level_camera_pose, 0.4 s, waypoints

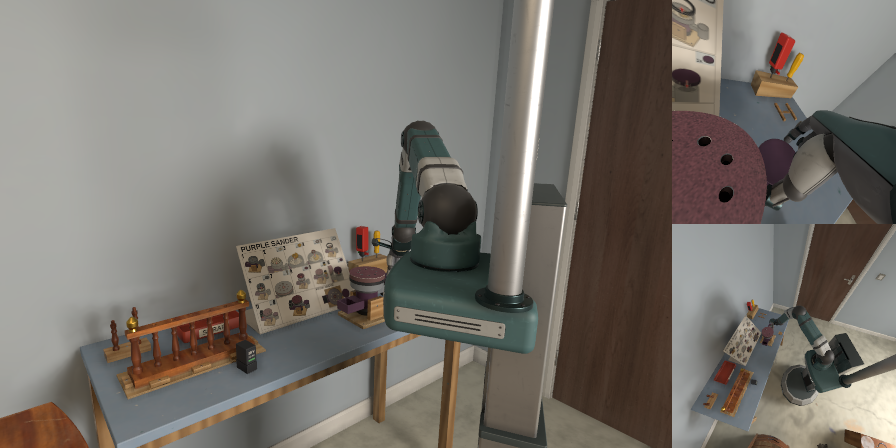R 196 556 1495, -18 98 4, 23 1 97, 53, tips 15 1 125, 15 94 125, 7 43 69. Base. Camera 684, 0 23 97, 100 0 0
R549639624482598504523501597053t500500500i500500500m500500500 B500500500

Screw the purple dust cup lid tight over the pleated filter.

R553633627479597514529492595051t500501500i500498500m500501505
